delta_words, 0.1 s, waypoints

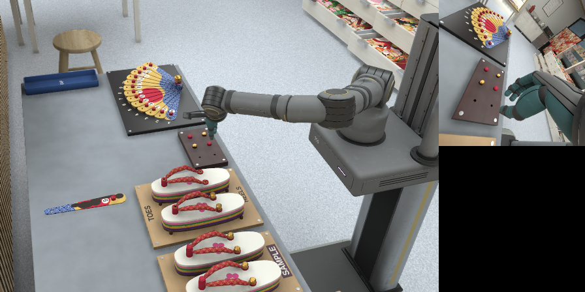R 18 875 1243, 1 100 2, 8 -2 100, 19, tips 12 24 105, 20 55 106, 5 55 105. Base. Camera 984, 3 60 80, 100 -5 0

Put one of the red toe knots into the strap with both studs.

R left 4 down 8 away 49 cw 1 open 1t500500500i500500500m500500500 B500500500
